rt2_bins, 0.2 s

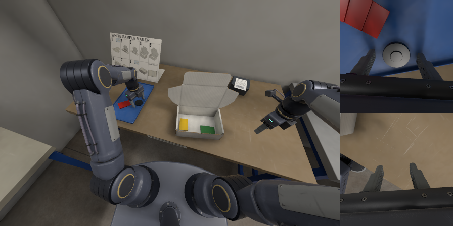R 327 -389 152, 0 0 -100, 50 -87 0, 50. L 537 275 21, 0 0 -100, 87 -50 0, 80. Base. Head 6 54. Camera 45 7 613, 58 6 -82, 10 -99 0

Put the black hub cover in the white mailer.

0 128 128 128 128 128 128 139 128 128 125 128 128 128 69 128 128 128 128 128
